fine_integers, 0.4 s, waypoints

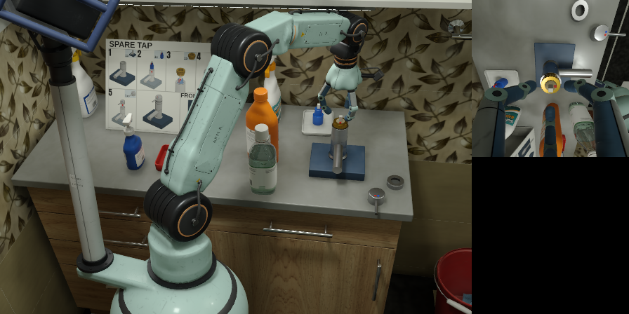R 466 -278 196, 1 0 -100, -94 34 -1, 52, tips 0 -34 147, 29 17 146, -29 17 147. Camera -781 -447 1069, 72 28 -64, 32 -94 -6
46644,-27798,19587,-18040,25624,-14,5160,0,-3388,14656,2920,1667,14633,-2944,1681,14679

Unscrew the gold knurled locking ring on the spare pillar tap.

46495,-27816,16201,-18055,25609,-12,5220,0,-3408,14660,2954,1683,14642,-2989,1681,14630
